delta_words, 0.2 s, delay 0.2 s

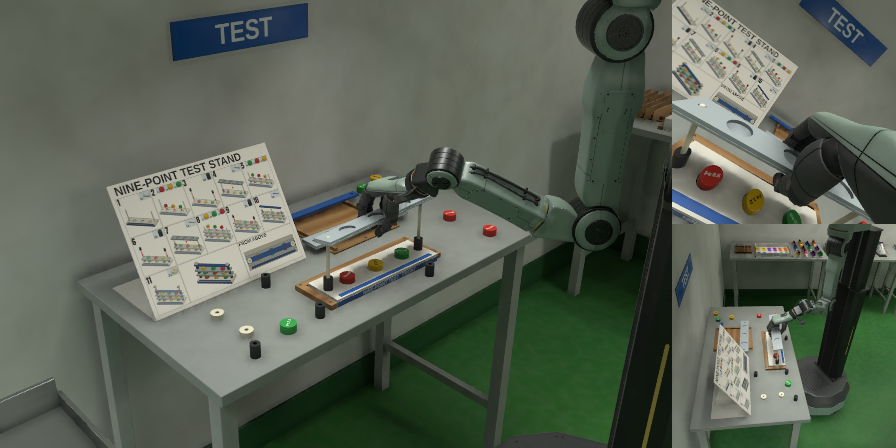R 92 740 1546, -18 97 17, -61 -25 75, 14, tips 19 42 146, 30 79 149, 8 72 147, -14 52 68. Base. Camera 863, 0 43 90, 100 0 0

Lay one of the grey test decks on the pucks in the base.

R right 1 up 1 near 2 tipnear 1 cw 1 tipleft 1 close 13t501505499i500494500m500501500r500500500 B500500500
